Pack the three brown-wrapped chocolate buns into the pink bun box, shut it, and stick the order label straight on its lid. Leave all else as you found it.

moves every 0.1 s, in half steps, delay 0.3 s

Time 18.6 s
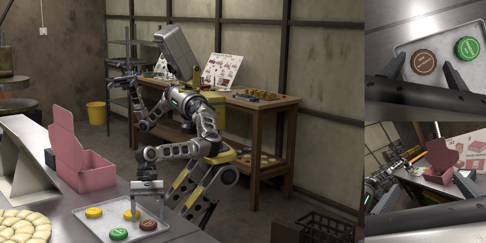C516 R419608802489506401402516512110e448673860 L470681573504589454400500491078e524637644

hold
hold
hold
L500500500500500500476
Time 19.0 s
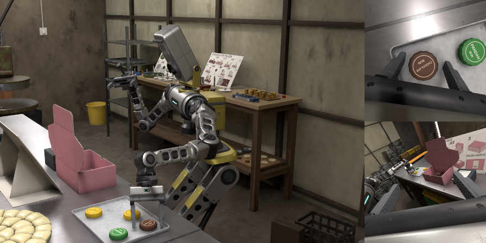C516 R419608802489506401402516512110e448673860 L471684572505588453401500489078e522638645

hold
hold
hold
L500494500
L499484502500500500497
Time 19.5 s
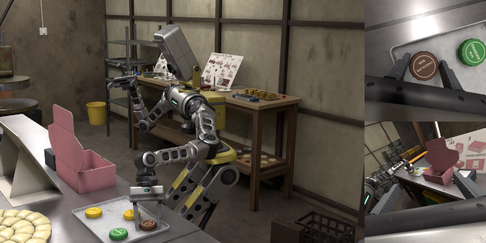C516 R419608802489506401402516512110e448673860 L471684572505588453401500489057e522638645

L492464512501502498497
L485446526502504496497
L471436548501508494497
L457438572503512490497
